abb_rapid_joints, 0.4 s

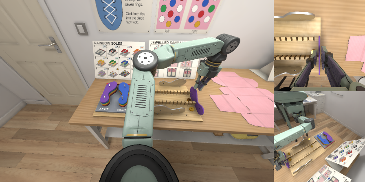R joints -4 110 87 79 70 96 -77, 677 -353 116, 0 -1 -100, 0 -100 1, 12. Torso joints 585. Base. Head 3 45. Camera 237 4 497, 71 4 -71, 5 -100 0
MoveAbsJ [-4.0,110.3,87.0,79.3,70.3,96.3,-76.7], vmax, fine, tool0;
g_MoveTo 11.8;
Set_torso [584.5];
Set_base [0.0,0.0,0.0];
Set_head [2.9,45.0];

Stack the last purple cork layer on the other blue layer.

MoveAbsJ [-4.1,108.9,88.4,80.7,71.5,94.8,-77.3], vmax, fine, tool0;
Set_base [-0.1,0.2,0.0];
